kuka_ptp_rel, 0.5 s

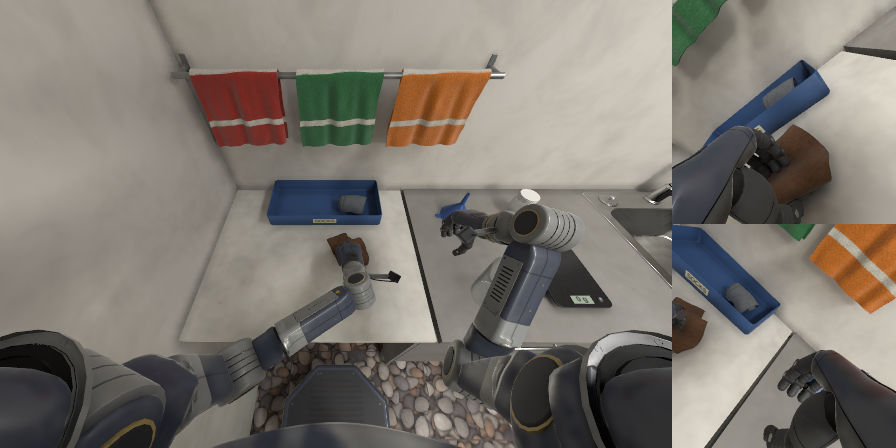R joints 37 21 -11 117 24 -104 -21, 434 -305 490, 0 0 -100, 99 14 0, 43, tips 15 18 124, 21 75 125, 4 76 125, -13 76 122, -28 78 109. L joints -20 17 -39 74 -42 -66 76, 485 -56 302, 30 3 -95, -95 -9 -31, 42, tips 15 -19 124, 21 -76 125, 4 -76 125, -12 -76 122, -27 -78 110. Torso joints 753. Base. Head 0 52. Camera 108 -1 985, 62 0 -79, 0 -100 0

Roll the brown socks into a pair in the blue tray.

R: GRIP(42.4)
L: PTP_REL {A1 -0.19, A2 -0.49, A3 -0.93, A4 -1.95, A5 -5.72, A6 1.62, A7 4.57}
L: GRIP(27.2)
L: SET_thumb({thumb_x 0.0, thumb_y -7.7, thumb_z -0.1})
L: SET_index({index_x 0.4, index_y 8.3, index_z 0.4})
L: SET_middle({middle_x 0.0, middle_y 7.5, middle_z 0.1})
L: SET_ring({ring_x -0.1, ring_y 10.3, ring_z 0.3})
L: SET_little({little_x -0.1, little_y 6.3, little_z 0.0})
